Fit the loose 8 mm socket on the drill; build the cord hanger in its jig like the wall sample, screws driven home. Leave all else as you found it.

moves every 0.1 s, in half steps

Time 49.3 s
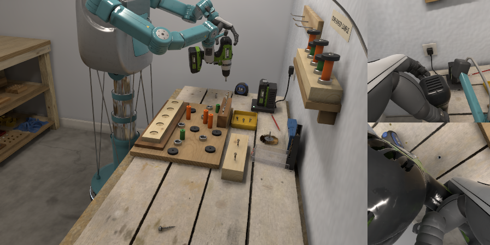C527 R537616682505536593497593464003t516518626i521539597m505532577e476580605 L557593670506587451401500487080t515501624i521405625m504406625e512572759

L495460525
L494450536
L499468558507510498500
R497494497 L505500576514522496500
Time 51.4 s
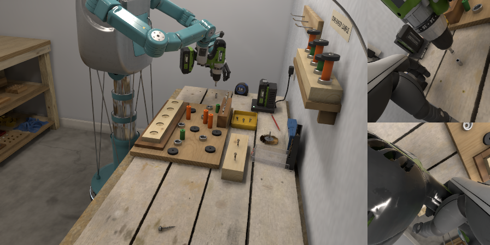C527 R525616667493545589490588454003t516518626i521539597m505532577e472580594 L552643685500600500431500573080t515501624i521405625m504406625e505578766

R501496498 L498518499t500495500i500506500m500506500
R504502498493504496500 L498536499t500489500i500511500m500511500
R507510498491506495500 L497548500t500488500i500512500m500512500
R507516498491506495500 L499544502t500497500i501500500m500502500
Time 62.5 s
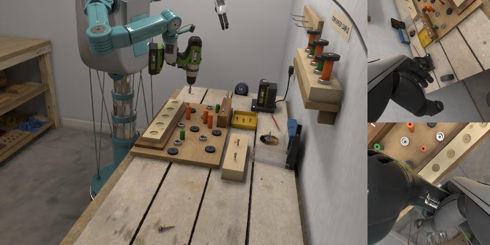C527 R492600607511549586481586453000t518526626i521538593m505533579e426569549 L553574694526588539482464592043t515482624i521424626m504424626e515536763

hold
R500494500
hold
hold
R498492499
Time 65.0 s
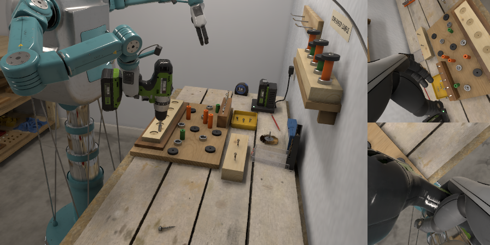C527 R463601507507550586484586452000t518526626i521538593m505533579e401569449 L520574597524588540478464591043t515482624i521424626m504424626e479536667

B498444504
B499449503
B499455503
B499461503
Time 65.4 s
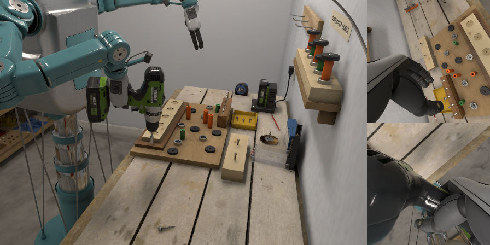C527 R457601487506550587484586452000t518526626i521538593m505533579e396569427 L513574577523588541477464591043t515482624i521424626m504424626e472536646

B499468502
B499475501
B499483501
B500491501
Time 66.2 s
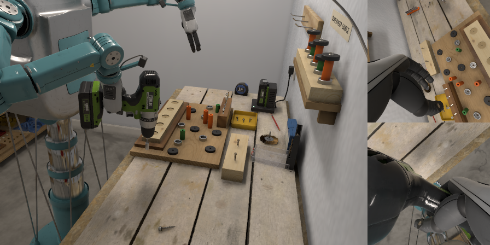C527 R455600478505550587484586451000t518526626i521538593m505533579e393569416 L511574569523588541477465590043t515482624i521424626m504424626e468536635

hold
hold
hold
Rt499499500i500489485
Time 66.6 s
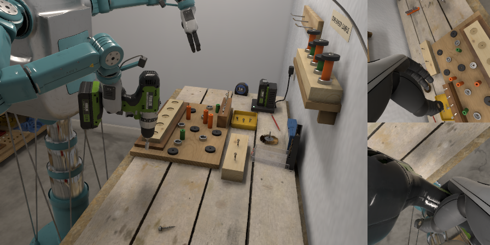C527 R455601478505550587484586451000t518526626i521538593m505533579e393569416 L511574568523588541477464590043t515482624i521424626m504424626e468536635

Rt507479498i500489484
Rt506483497i500490483
Rt505492496
Rt506502497
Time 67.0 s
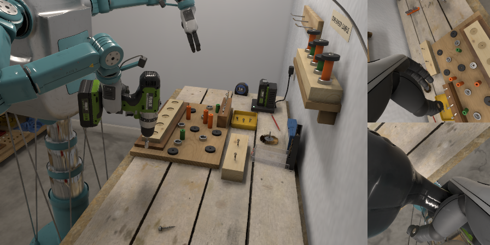C527 R455600478505550587484586451008t525510623i521535588m505530576e393569416 L511574568523588541477464590043t515482624i521424626m504424626e468536635

Rt506503499i500493486
hold
hold
hold
Rt480489501i498498488m500505493
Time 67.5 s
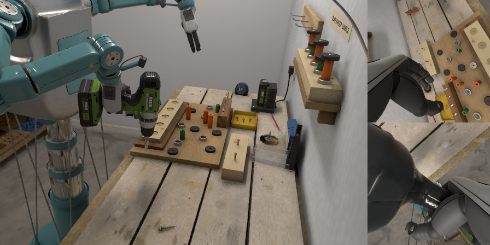C527 R455601478505550587484586452006t530511622i521535587m506530576e393569416 L511574568523588541477464590043t515482624i521424626m504424626e468536635

Rt480486501
Rt483487500
Rt497494500
Rt506502500
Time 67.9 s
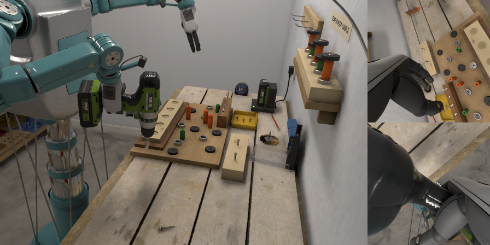C527 R455601478505550587484586452022t511497623i520536586m506531576e393569416 L511574568523588541477464590043t515482624i521424626m504424626e468536635

Rt508508500
hold
hold
hold
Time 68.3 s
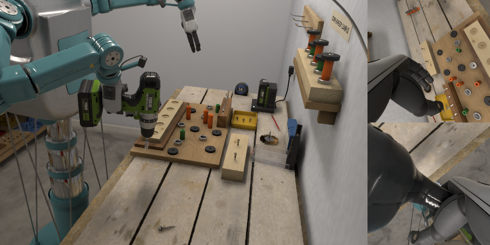C527 R455601478505550587484586452016t518503623i520537586m506531576e393569416 L511574568523588541477464590043t515482624i521424626m504424626e468536635

Rt505498501
Rt511514501
Rt514530501
Rt511546495
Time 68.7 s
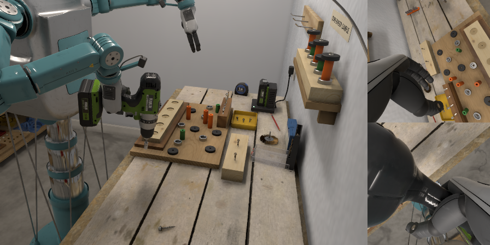C527 R455600478505550587484586452003t530517625i520538587m506532576e393569416 L511574568523588541477464590043t515482624i521424626m504424626e468536635

Rt506551485
Rt498551477
Rt489547472
Rt490542469
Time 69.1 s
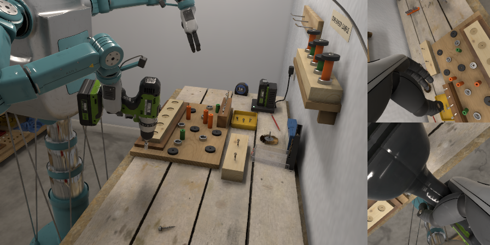C527 R455601478505550587484586452000t529551614i521542588m506536578e393569416 L511574568523588541477464590043t515482624i521424626m504424626e468536635

Rt493537469i498490487
Rt496535471i498490487
Rt498534470
hold
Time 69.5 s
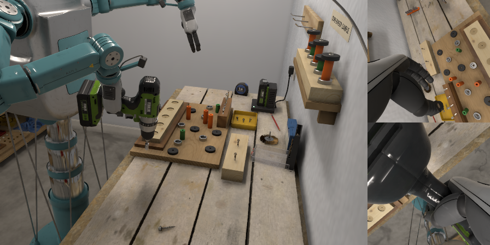C527 R455601478505550587484586452000t517557610i521543587m506536578e393569416 L511574568523588541477464590043t515482624i521424626m504424626e468536635

hold
R497498500493500496500
R497504500491500495500
R494510501488500495500
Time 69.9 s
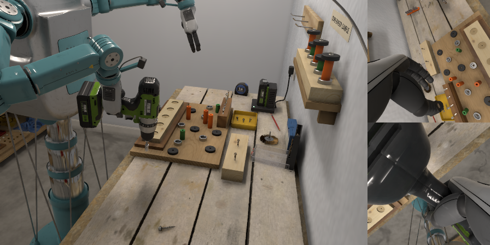C527 R455602478506551586485585450000t516557609i521543587m506536578e393569416 L511574568523588541477464590043t515482624i521424626m504424626e468536635

R494516501487500494500
R493524502484500494500
R492532501481500492500
R490538502479500491500
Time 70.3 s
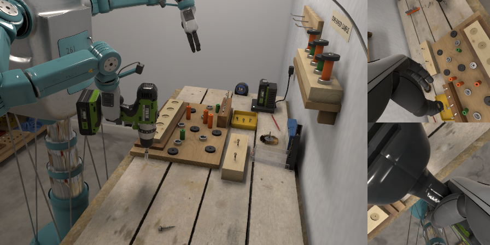C527 R454608479507557582487582445000t516557609i521543587m506536578e392571416 L511574568523588541477464590043t515482624i521424626m504424626e468536635

R490542502479500491500
R489544504478498492500
R490542502478500492500
R492540504482500493500
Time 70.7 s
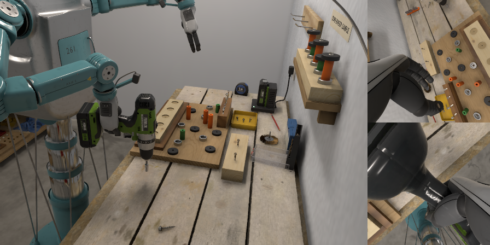C527 R452619479508565575490576435000t515558609i521544588m505537578e392574417 L511574568523588541477464590043t515482624i521424626m504424626e468536635

R494534501487500494500
R496528499
R497520497
R498512499
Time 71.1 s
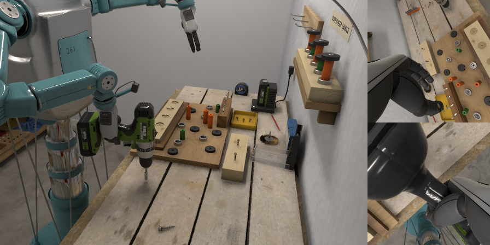C527 R451627480509568573491574433000t515558609i521544588m505537578e391577418 L511574568523588541477464590043t515482624i521424626m504424626e468536635

R500504497
R500500497
R498500499496500499500
R498498499496500502500
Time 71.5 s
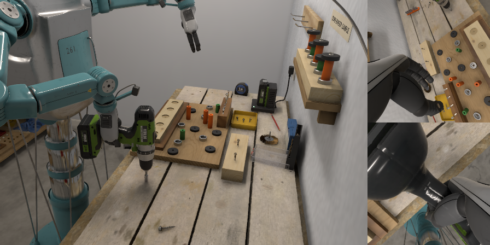C527 R451630479509567573490574433000t515558609i521544588m505537578e391578419 L511574568523588541477464590043t515482624i521424626m504424626e468536635

R498496499495500503500
R500498497495500503500
R500500497496498505500
R500502497496498507500
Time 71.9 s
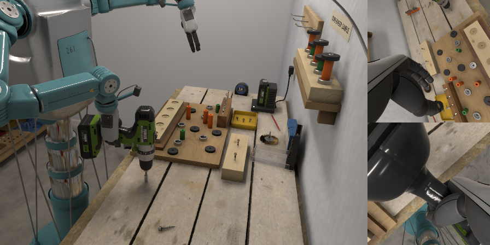C527 R451630479506568573489573433000t515558609i521544588m505537578e392578419 L510574569523588541476465591043t515482624i521424626m504424626e468536635

R498504499498500509500
R497506497498500509500
R497508497498500512500
hold
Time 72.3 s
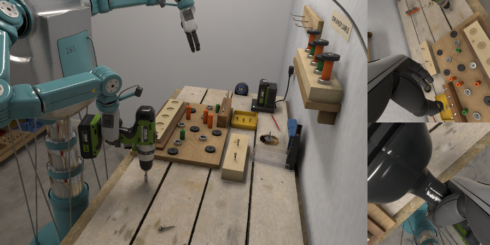C527 R451630479505568573487573432000t514558609i521544588m505537578e393578420 L510574569523588541476465591043t515482624i521424626m504424626e468536635

hold
hold
R497510497500500510500
R497512497500500513500
R497514497501500514500
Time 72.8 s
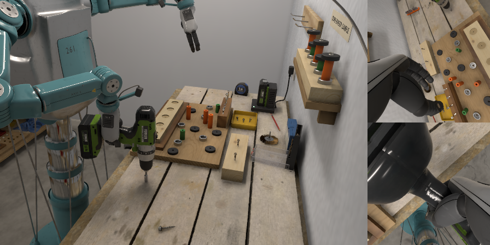C527 R451630479504569573487572432000t514558609i521544588m505537578e393578420 L510574569523588541476465591043t515482624i521424626m504424626e468536635

R497514497501500514500
hold
hold
hold
R497510497499502507500
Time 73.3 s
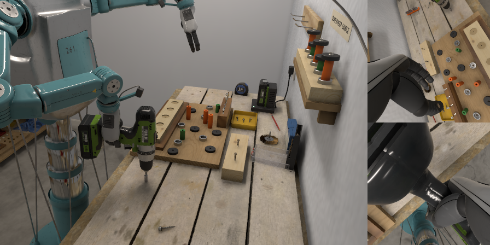C527 R451630479504569573487572432000t514558609i521544588m505537578e393578420 L510574569523588541476465591043t515482624i521424626m504424626e468536635

R498504499498502499500
R498498499498502493500
R498490499496502492500
R501484498498500493500
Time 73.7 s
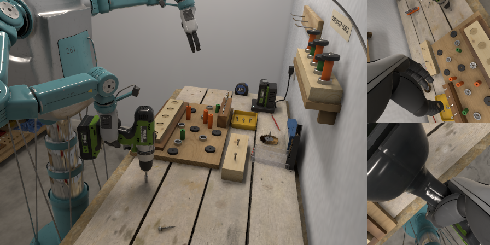C527 R451630479509569572491573432000t515558609i521544588m505537578e391578419 L511574568523588541477464590043t515482624i521424626m504424626e468536635

R500476500
R498472499497500497500
R498466499
R500458497
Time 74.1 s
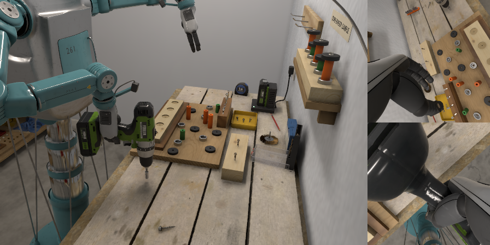C527 R451626480509568573491574433000t515558609i521544588m505537578e391577418 L511574568523588541477465590043t515482624i521424626m504424626e468536635

R501450498
R498444499
R498440499
R500438497
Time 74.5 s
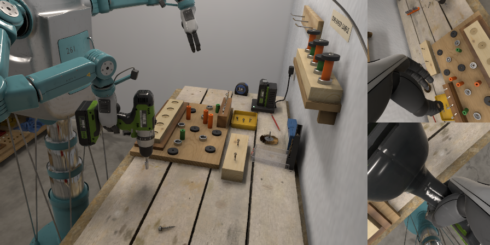C527 R451618479509568573491574433000t515558609i521544588m505537578e392573417 L511574568523588541477464590043t515482624i521424626m504424626e468536635

R500438500
R500442500
R500450500
R498456499e509482495
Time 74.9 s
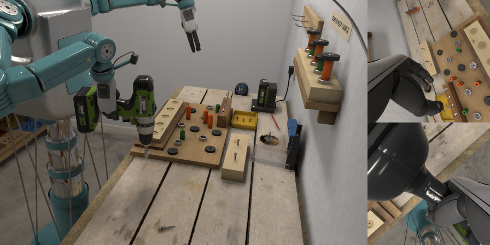C527 R452606479510568573491574433000t515558609i521544588m505537578e395570417 L511574568523588541477464590043t515482624i521424626m504424626e468536635

R498464499e507484495
R500472497e505488497
R498478499e505490497
Re503494497
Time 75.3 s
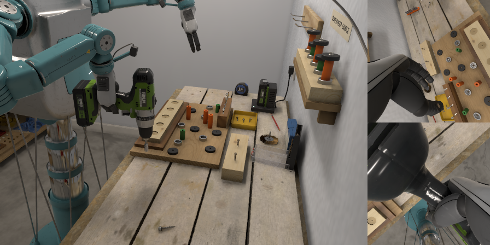C527 R451601479509568573491574433000t515558609i521544588m505537578e396568416 L511574568523588541477464590043t515482624i521424626m504424626e468536635

hold
hold
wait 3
R500492500
hold
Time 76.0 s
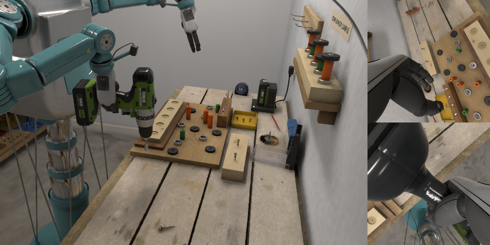C527 R451601480509568573491574433000t515558609i521544588m505537578e396568416 L511574568523588541477464590043t515482624i521424626m504424626e468536635

hold
hold
L500508503498494499500
L503522505494484498500
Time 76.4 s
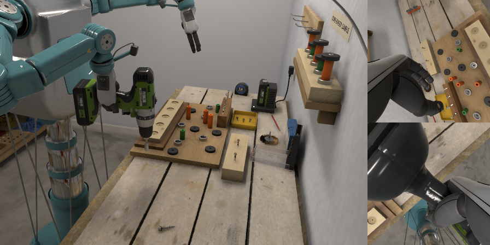C527 R451601480509568573491574433000t515558609i521544588m505537578e396568416 L511575568523588541475465590043t515482624i521424626m504424626e468536635

L511542509490470497500
L517558514487458497500
L520574517484448494500
L522584518481442492500
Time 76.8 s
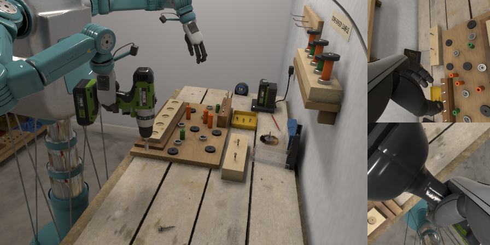C527 R452601480509568573491574433000t515558609i521544588m505537578e396568416 L514587571514592538449473582043t515482624i521424626m504424626e467542638

L522588518481438492500
L522588521479438493500
L522586521479438493500
L522586521479438493500e496540499
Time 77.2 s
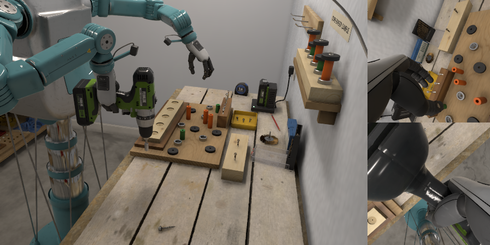C527 R451601480509568573491574433000t515558609i521544588m505537578e396568416 L519608575502596527414488550043t515482624i521424626m504424626e465552640

L522588518479436491500
L520588519479436491500
L522588521481438492500
L522586521479440493500
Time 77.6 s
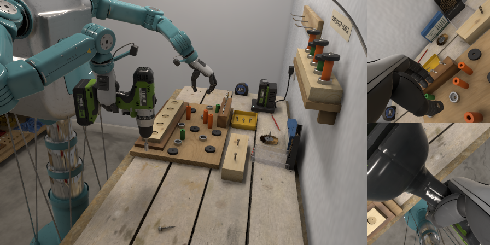C527 R451601480509568573491574433000t515558609i521544588m505537578e396568416 L524626578498599512400497508043t515482624i521424626m504424626e465562638

L519580518482442493500
L516570516484448494500e498540477
L511552512487462494500e500528482
L505534509491474495500
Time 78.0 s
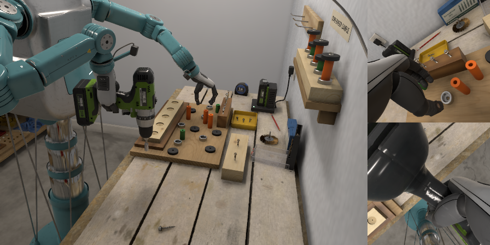C527 R452601480509568573491574433000t515558609i521544588m505537578e396568416 L527639580499600502403499477043t515482624i521424626m504424626e464570633

L502518504
L500506503
hold
L499498502500500500500
hold
L500502500
